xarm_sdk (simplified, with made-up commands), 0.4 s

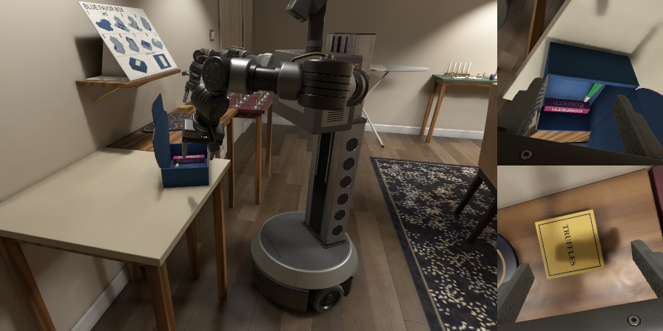R 400 -859 833, 31 -22 -93, -58 -81 0, 101. L 562 219 898, 10 -49 -86, 97 -13 19, 70. Base. Camera 709 1022 1242, -33 -84 -43, -93 36 1
right.set_servo_cartesian([400.3, -859.3, 833.2, -180.0, -22.3, -35.8])
right.set_gripper_position(778)
left.set_servo_cartesian([562.1, 218.6, 898.3, 167.8, 27.9, 76.7])
left.set_gripper_position(544)
base.move(0.0, 0.0, 0.0)

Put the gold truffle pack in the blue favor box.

right.set_servo_cartesian([417.6, -857.1, 796.8, -179.9, -22.3, -36.3])
right.set_gripper_position(724)
left.set_servo_cartesian([561.9, 218.9, 898.4, 167.8, 27.9, 76.7])
